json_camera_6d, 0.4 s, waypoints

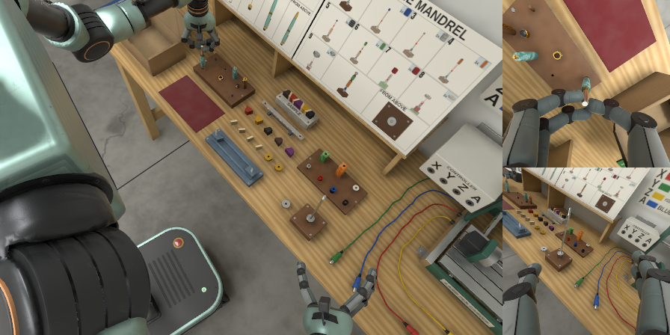R 178 223 716, 32 -61 72, 92 2 -40, 126, tips 0 -75 146, 12 74 147, -12 74 147. L -160 -386 1096, -7 42 91, -100 0 -8, 0, tips 0 9 131, 12 -11 132, -12 0 129. Base. Camera 927, 4 -44 -90
{"right": {"position": [0.178, 0.223, 0.716], "rotation": [-0.230, -0.790, -0.569, 0.918, 0.018, -0.396], "gripper": 0.126, "thumb": [0.000, -0.075, 0.146], "index": [0.012, 0.074, 0.147], "middle": [-0.012, 0.074, 0.147]}, "left": {"position": [-0.160, -0.386, 1.096], "rotation": [0.035, 0.910, -0.414, -0.997, 0.004, -0.075], "gripper": 0.000, "thumb": [0.000, 0.009, 0.131], "index": [0.012, -0.011, 0.132], "middle": [-0.012, 0.000, 0.129]}, "base": [0.000, 0.000, 0.000]}

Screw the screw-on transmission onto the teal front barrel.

{"right": {"position": [0.178, 0.223, 0.716], "rotation": [-0.231, -0.790, -0.569, 0.918, 0.018, -0.397], "gripper": 0.126, "thumb": [0.000, -0.075, 0.146], "index": [0.012, 0.074, 0.147], "middle": [-0.012, 0.074, 0.147]}, "left": {"position": [-0.161, -0.385, 1.096], "rotation": [0.038, 0.910, -0.413, -0.997, 0.006, -0.077], "gripper": 0.014, "thumb": [0.000, 0.016, 0.130], "index": [0.012, -0.016, 0.131], "middle": [-0.012, -0.014, 0.130]}, "base": [0.000, 0.000, 0.000]}
